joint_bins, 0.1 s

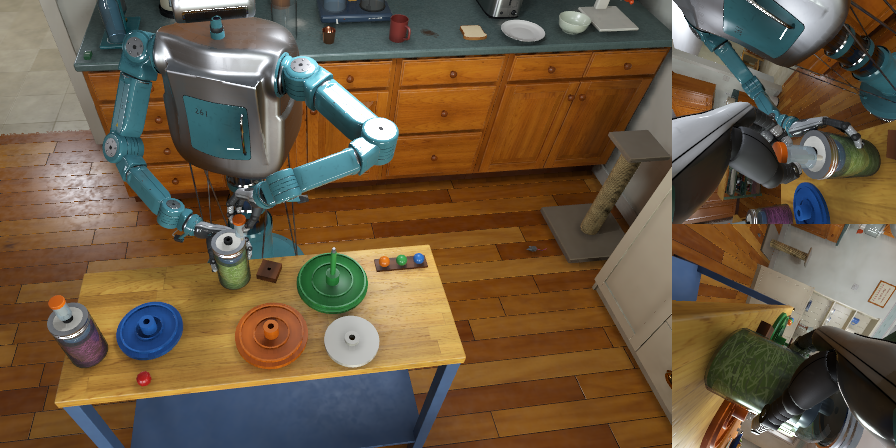R joints 37 12 -69 79 102 -27 -147, 420 146 80, 64 67 -38, -72 70 1, 89, tips 15 -7 124, 21 97 126, 4 97 126. L joints 82 63 -81 107 123 -64 -97, 418 193 255, 32 -26 -91, 55 83 -4, 25, tips 15 -28 124, 21 -68 125, 4 -68 125. Torso joints 390. Base. Camera 1230 649 1272, -65 -16 -75, -27 96 3

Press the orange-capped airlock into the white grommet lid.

127 127 128 127 129 128 127 198 128 128 128 128 128 128 128 128 128 128 125 125 130 124 135 135 27 128 128 128 128 128 128 128 128 128 129 128 128 128
